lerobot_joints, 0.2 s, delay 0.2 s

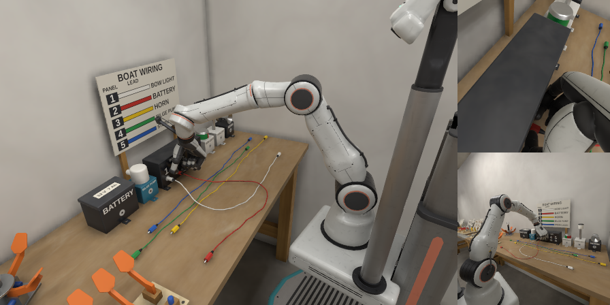R joints -22 26 85 -42 72 95, 702 199 851, 18 39 -91, 22 -91 -35, 10, tips 24 44 155, 25 88 157, 9 63 98, -14 58 86, -31 57 78. Torso joints 346. Base. Camera -109 814 1459, 58 -67 -46, -77 -64 -3
{"j1.pos": -21.8, "j2.pos": 25.8, "j3.pos": 84.8, "j4.pos": -41.7, "j5.pos": 71.7, "j6.pos": 95.0, "grip.pos": 7, "thumb_x.pos": 24.0, "thumb_y.pos": 44.4, "thumb_z.pos": 155.0, "index_x.pos": 25.2, "index_y.pos": 88.4, "index_z.pos": 156.6, "middle_x.pos": 9.1, "middle_y.pos": 62.6, "middle_z.pos": 98.2, "ring_x.pos": -14.3, "ring_y.pos": 57.8, "ring_z.pos": 85.7, "little_x.pos": -30.9, "little_y.pos": 56.5, "little_z.pos": 78.1, "t1.pos": 345.6, "forward.pos": 0.0, "left.pos": 0.0, "turn_left.pos": 0.0}

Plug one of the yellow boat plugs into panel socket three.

{"j1.pos": -21.6, "j2.pos": 18.9, "j3.pos": 89.6, "j4.pos": -41.6, "j5.pos": 72.6, "j6.pos": 90.8, "grip.pos": 11, "thumb_x.pos": 24.0, "thumb_y.pos": 40.4, "thumb_z.pos": 155.0, "index_x.pos": 24.2, "index_y.pos": 92.4, "index_z.pos": 156.6, "middle_x.pos": 9.1, "middle_y.pos": 62.2, "middle_z.pos": 105.6, "ring_x.pos": -13.8, "ring_y.pos": 56.4, "ring_z.pos": 92.6, "little_x.pos": -30.6, "little_y.pos": 56.1, "little_z.pos": 82.5, "t1.pos": 345.6, "forward.pos": 0.0, "left.pos": 0.0, "turn_left.pos": 0.0}
